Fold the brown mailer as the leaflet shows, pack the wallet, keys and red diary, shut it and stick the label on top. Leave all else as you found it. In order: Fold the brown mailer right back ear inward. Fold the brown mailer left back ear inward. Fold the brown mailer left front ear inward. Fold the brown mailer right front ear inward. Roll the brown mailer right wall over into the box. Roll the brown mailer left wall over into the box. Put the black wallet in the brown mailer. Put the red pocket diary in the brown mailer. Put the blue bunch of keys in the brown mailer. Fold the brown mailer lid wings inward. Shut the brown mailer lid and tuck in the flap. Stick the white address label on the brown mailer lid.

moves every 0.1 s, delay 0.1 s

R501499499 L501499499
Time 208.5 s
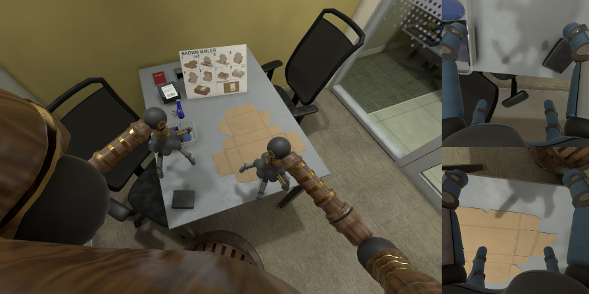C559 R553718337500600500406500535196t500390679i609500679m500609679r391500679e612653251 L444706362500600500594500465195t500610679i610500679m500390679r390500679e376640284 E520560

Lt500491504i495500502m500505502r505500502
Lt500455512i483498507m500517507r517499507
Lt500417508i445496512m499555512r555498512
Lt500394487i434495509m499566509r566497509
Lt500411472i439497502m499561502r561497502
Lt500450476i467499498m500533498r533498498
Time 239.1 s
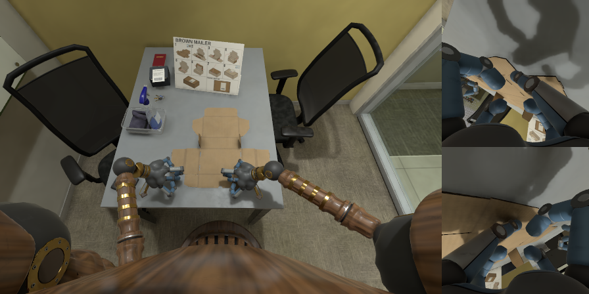C562 R514742334441580514422440518011t500504676i535500632m500534632r466500632e624649255 L448738335559580511422560485015t500500679i534500632m500465632r466500632e437667229 E501562

L513508499500500500500
Rt500488506 L510498499
Rt500487506 L506489499
L506484499
L508481499
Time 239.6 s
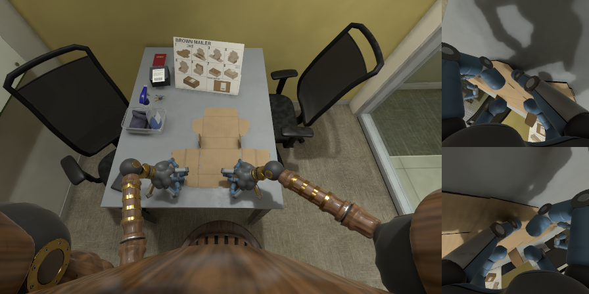C562 R514742334441580514423439518013t500502677i535500632m500534632r466500632e624649255 L453739335559580511421560485018t500503680i534500632m500465632r466500632e437666228 E501562

Rt500489506 L513479499t500496498
L519478499t500495497
L526479499t500494497
Rt500488507 L533483499t500495497
Rt500487507 L539492499
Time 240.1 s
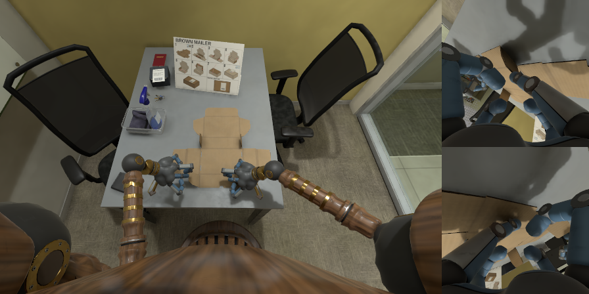C562 R515742334441580514422440518013t500502677i535500632m500534632r466500632e624649255 L461727335558580511421559485011t500496677i534500632m500465632r466500632e437666225 E501562

Rt500486507 L542502499
L539513499
Rt500485507 L531523498t500509505
L522530498t500511507
Rt500484508 L517532499t500508505
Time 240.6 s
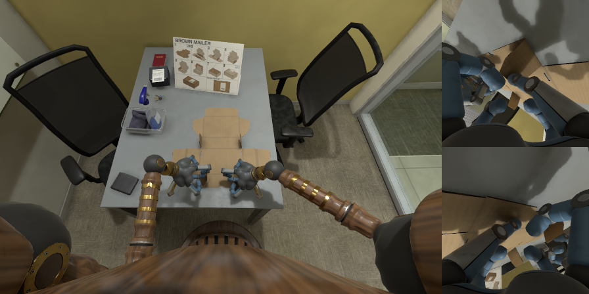C562 R514741334441579514423439518012t500503678i535500632m500534632r466500632e624649255 L480733335559580511421560485011t500496676i534500632m500465632r466500632e436665224 E501562

L510524499t500505503
L504511498t500506503
Rt500480508
Rt500483508
Rt500483508
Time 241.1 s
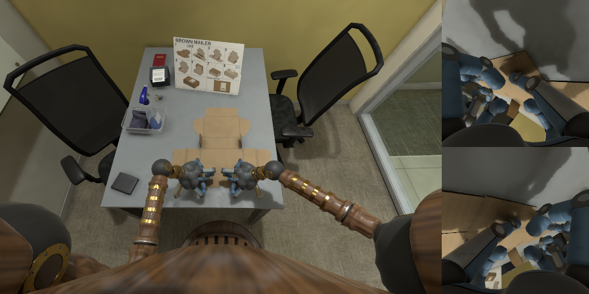C562 R514741334441579514423439518014t500501678i535500632m500534632r466500632e624649255 L484740335559580511422560485011t500496676i534500632m500465632r466500632e437666225 E501562

R506498498 Lt500509505
R520487498
R535480498t500485507e527480493 L500502498t500510506
R542479498t500490504e531476491 Lt500511506
R546484498t500508496e531474492 Lt500513507
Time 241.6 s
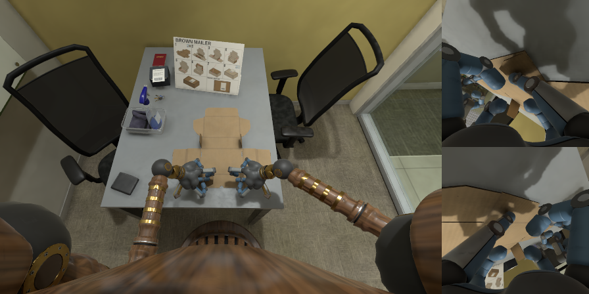C562 R525735333441580514422440518030t500485686i535500632m500534632r466500632e631644253 L484740335559580511422561485011t500496676i534500632m500465632r466500632e437666224 E501562

R549491499t500513494e529473492 Lt500514507
R551495500t500513494e527474492 Lt500514507
R552497499t500507497e524475492 Lt500515508
R540498499
R518498499 Lt500516508
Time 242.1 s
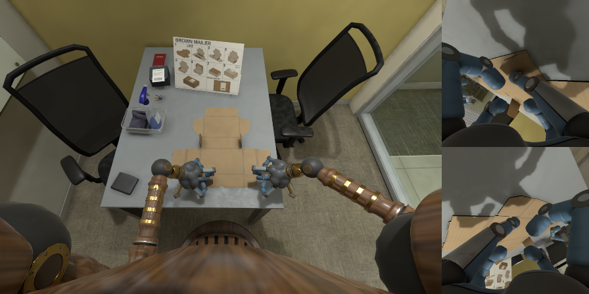C562 R552732333442580514422440518016t500499679i535500632m500534632r466500632e646630248 L484740335560580511422561485012t500497677i534500632m500465632r466500632e436666224 E501562

R502499499 Lt500516508
R498500500
hold
R499506500 Lt500514506
R501518501 Lt500517508
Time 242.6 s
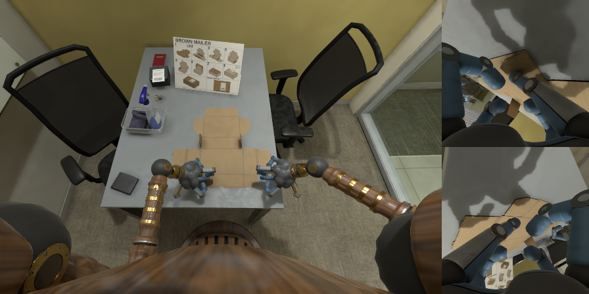C562 R554732333441580514422440518015t500500679i535500632m500534632r466500632e648628247 L484740335560579511422561485012t500497677i534500632m500465632r466500632e437666225 E501562

R500524501500499500500 Lt500519509
R497522501
R494515501 Lt500520509
R490506500
R491497499 Lt500521509
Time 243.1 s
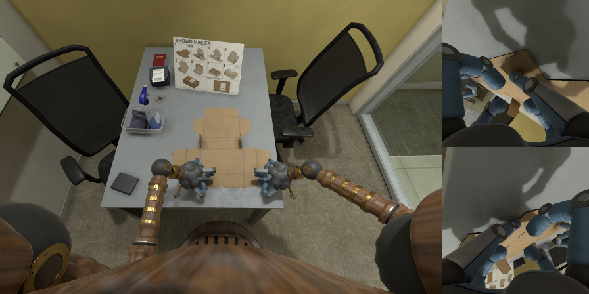C562 R552742334441579513422439517013t500502678i535500632m500534632r466500632e643632250 L484740335560579511422561485013t500498678i534500632m500465632r466500632e436666224 E501562

R491490499
R491484498 Lt500522509
R490480499t500502498
R485478499t500504498
R479477499t500507496 Lt500519509
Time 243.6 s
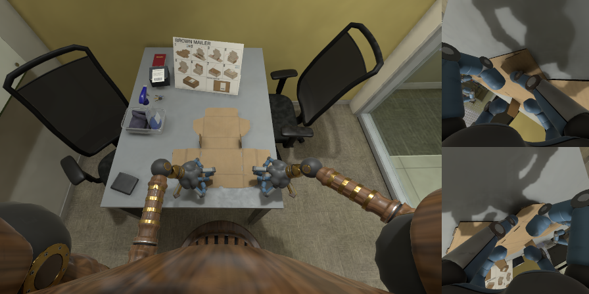C562 R550735334442580514422440517022t500493682i535500632m500534632r466500632e645631250 L484739335560579511422561485015t500500678i534500632m500465632r466500632e436666225 E501562

R471478499t500508496
R462481499t500510495
R458490499t500504498e483517505 Lt500520508
R456501500e477523506
R460511500t500497501e475523507
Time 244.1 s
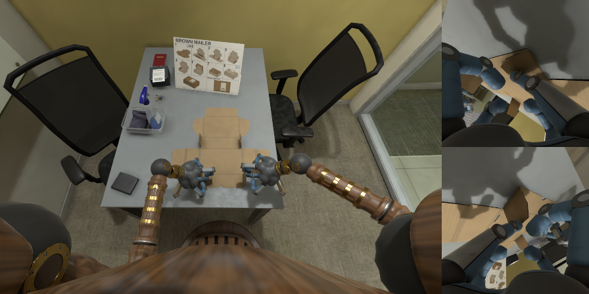C562 R534727334441580513422440517010t500505676i535500632m500534632r466500632e642634252 L484740335560580511422561485015t500500678i534500632m500465632r466500632e437666225 E501562

R467520499t500497502e476521507 Lt500519509
R475526499t500496502e478519506 Lt500517509
R482530499e480516505 Lt500520509
R490524499t500497502e486511503 Lt500519509
R496512499e493505501
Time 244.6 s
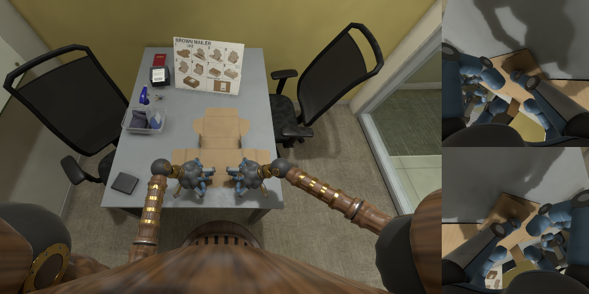C562 R520739334441580513422440517013t500502677i535500632m500534632r466500632e630644256 L484739335559580511422561485015t500500678i534500632m500465632r466500632e437666225 E501562

Rt500495503
hold
Rt500492504
Rt500489506 L501495498
Rt500488506 L497473499499499501500
L497463503498495505500t500516506
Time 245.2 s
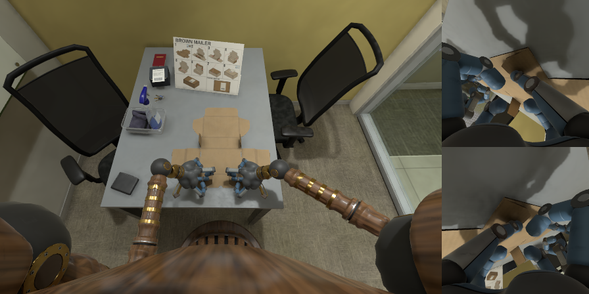C562 R519741335441580513422439518009t500506675i535500632m500534632r466500632e628645256 L484738335560580511422561485019t500504681i534500632m500465632r466500632e437666225 E501562

Rt500488507 L503469510495491509500t500502500
Rt500487508 L509480515494489511500t500486494
Rt500487508 L512487517494488512500t500486495
Rt500484508 L512490517493488513500t500488495
Rt500487507 L512491516493488513500t500493497
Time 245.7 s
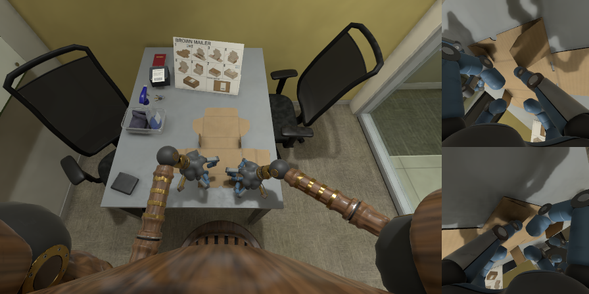C562 R519740334441579513423439517010t500505676i535500632m500534632r466500632e628645256 L486725341544589513417546467022t500507682i534500632m500465632r466500632e438667229 E501562

Rt500486507 L512491516493489512500
Rt500484508 L512491516493489512500
L512491517493488513500
Rt500483508 L512492517494488513500
Rt500483508 L512492517494488512500
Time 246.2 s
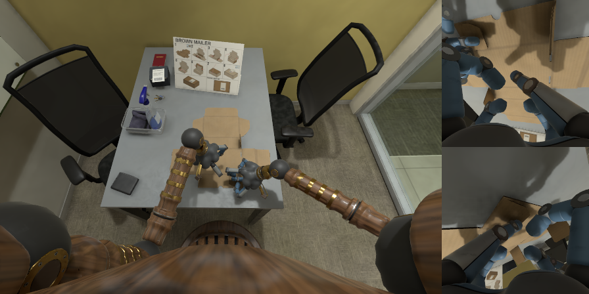C562 R519740334441579513423439517010t500505676i535500632m500534632r466500632e628645256 L492721350519598507419520444015t500500679i534500632m500465632r466500632e442668248 E501562

Rt500481509 L512492516493489512500
Rt500480510 L509493513495491509500
Rt500479510 L504496506498496504500
Rt500478510
Rt500479509 L498499499500500500500
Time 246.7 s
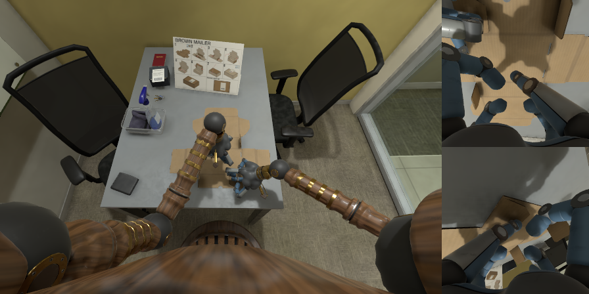C562 R519740334440579513423439517011t500504677i535500632m500534632r466500632e628645255 L497717356500600500429500430015t500500679i534500632m500465632r466500632e448667266 E501562

Rt500477510
L499500499
Rt500480510
Rt500479510
Rt500477510 L499501499
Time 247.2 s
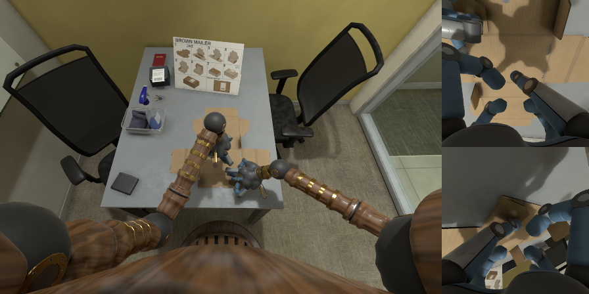C562 R519740334440579513423439517012t500503677i535500632m500534632r466500632e628645256 L497717356500600500429500430015t500500679i534500632m500465632r466500632e448667266 E501562

Rt500476510 L498501499
Rt500476511
Rt500479510
hold
Rt500476511 Lt500501500i500500501m500500501r500500501
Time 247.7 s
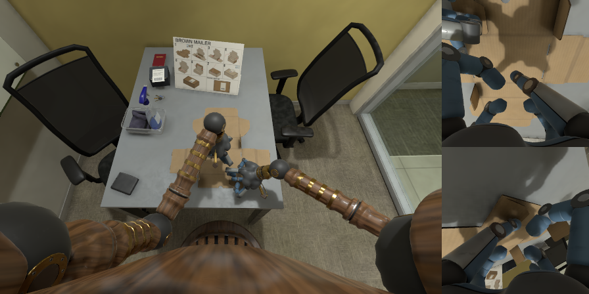C562 R519740334440579514423439517013t500502677i535500632m500534632r466500632e628645256 L496718356500600500429500430015t500500679i534500632m500465632r466500632e448667266 E501562

Rt500477511 Lt500516506i504500513m500496513r495500513
Lt500551512i524500537m500476537r476500537
Rt500475511 Lt500578507i555500544m500445544r445500544
Lt500585494i568500529m500433529r433500529
Rt500474511 Lt500555490r451500509
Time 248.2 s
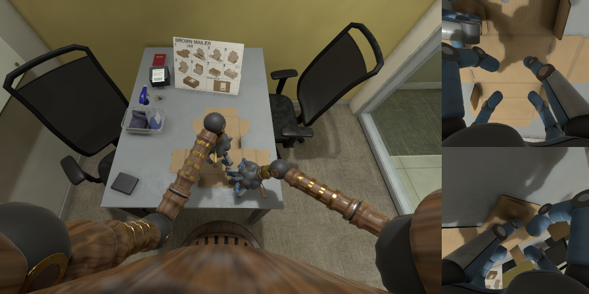C562 R519740334440579514423439517012t500503677i535500632m500534632r466500632e628645256 L496718356500600500429500430090t500550691i559500670m500440670r441500670e448667266 E501562

Rt500473511 Lt500528491
Lt500511496i519503496m500492499r492500499
Lt500506498i517503495
Rm498500500 Lt500503499i517504494
Lt500492501i496503500m500507502r508500502
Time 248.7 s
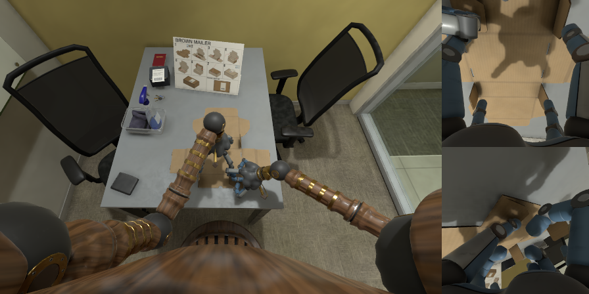C562 R519739334439578515423438516013t500502678i535500632m501534632r466500632e629645255 L496718357500600500429500429195t500609680i604497682m500390679r390500679e448667266 E501562

Lt500470508i481502505m500519506r519500506
Rt500473511m498500500 Lt500470507i481502504m500519505r519500505
Lt500470505i481503503m500519504r519500504
Lt500471502i480502502m500520503r519500503
Lt500476500i480502501m500520502r519500502
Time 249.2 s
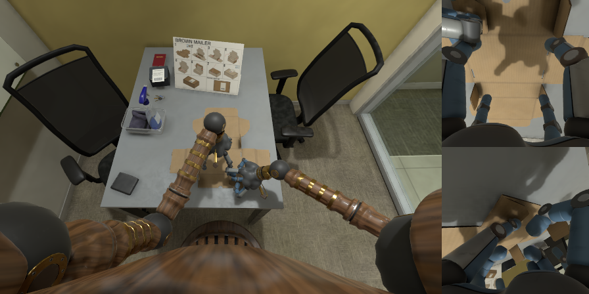C562 R519739334440579514423438517013t500502677i535500632m499534632r466500632e629645255 L497718356500600500429500429147t500577687i585498685m500410684r410500684e448667266 E501562

Lt500483498i481501500m500520501r519500501
Rm501500500 Lt500490497i481501499m500519500r519500500
Lt500490496i481500498m500519499r519500499
Lt500489495i483500498m500519498r519500498
Lt500490494i488500497m500515497r516500497
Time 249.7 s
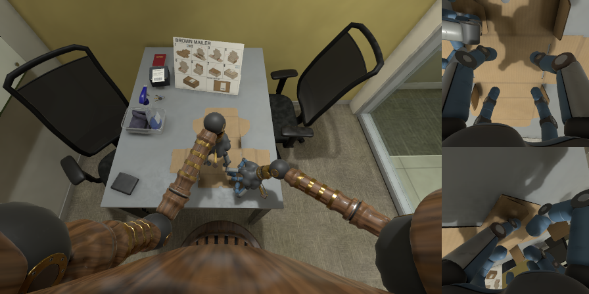C562 R519739334440579514423439517013t500501678i535500632m500534632r466500632e629645256 L496718356500600500429500430088t500548685i555500686m500440686r440500686e448667266 E501562

Li492500497m500511497r512500497
Li495500497m500508497r508500497
Li495500497m500506497r506500497
Li495500497m500505497r505500497
L499499500i497500498m500504497r504500497
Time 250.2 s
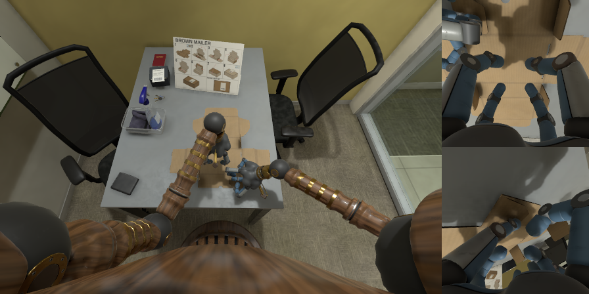C562 R519739334440579514423439517013t500501678i535500632m500534632r466500632e629645256 L497718356500600500429500430058t500537679i539500680m500460681r460500681e448667266 E501562

hold
L499499500
Rt500472511
hold
R502502498 L500502500
R508485498t500470512 L500518504
R518467499t500470512 L500534508
